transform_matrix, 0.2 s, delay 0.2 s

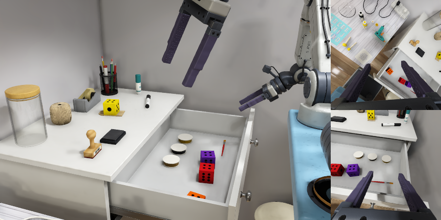R 524 -454 194, 81 6 -59, 8 -100 0, 66. L 601 195 489, 39 1 -92, 67 -69 27, 80. Camera 443 724 622, 31 -88 -37, -95 -33 0
right matrix: 0.587 0.078 0.805 0.524 0.044 -0.997 0.065 -0.454 0.808 -0.002 -0.589 0.194; gripper: 0.066
left matrix: 0.637 0.665 0.390 0.601 0.719 -0.695 0.011 0.195 0.278 0.273 -0.921 0.489; gripper: 0.080

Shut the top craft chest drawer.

right matrix: 0.576 -0.020 0.817 0.437 -0.010 -1.000 -0.017 -0.488 0.818 0.002 -0.576 0.156
